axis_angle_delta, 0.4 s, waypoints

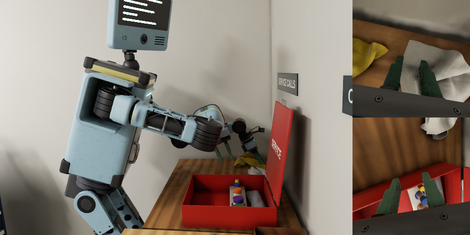R 465 5 906, 35 -4 -94, 92 -16 35, 36. L 663 159 828, 47 -8 -88, -18 -98 -1, 27. Base. Camera 285 -1179 1285, -2 99 -16, 100 1 -6

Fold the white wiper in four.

right position: 0.0 0.0 0.0
left position: 4.2 -0.6 -4.2; rotation: -0.12 0.99 0.07 0.9
base: 0.0 0.0 0.0
